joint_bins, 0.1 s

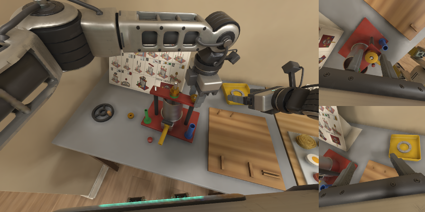R joints 67 98 -94 134 32 -29 55, 402 -332 177, 73 17 -66, 24 -97 0, 89. L joints 92 -12 -95 73 -87 86 0, 380 -145 199, 0 0 -100, -100 -8 0, 44. Torso joints 464. Base. Head -4 54. Camera 113 -5 528, 59 -4 -81, -7 -100 0

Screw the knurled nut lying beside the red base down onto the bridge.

128 128 128 128 128 128 128 207 129 128 127 128 129 127 173 101 128 128 128 128 128 128
